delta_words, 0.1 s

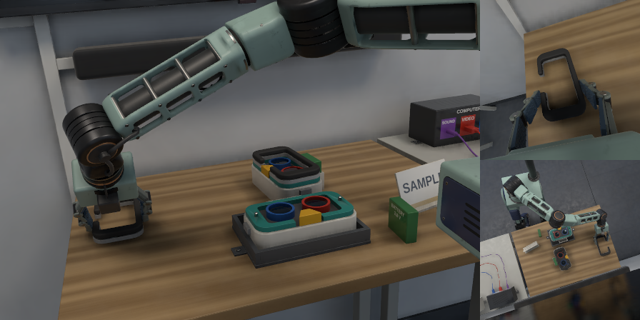R -263 381 784, -17 76 62, 97 0 26, 91. Camera 409, -2 34 94, 100 7 0

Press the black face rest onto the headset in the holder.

R right 10 up 27 near 1 ccw 3 close 9
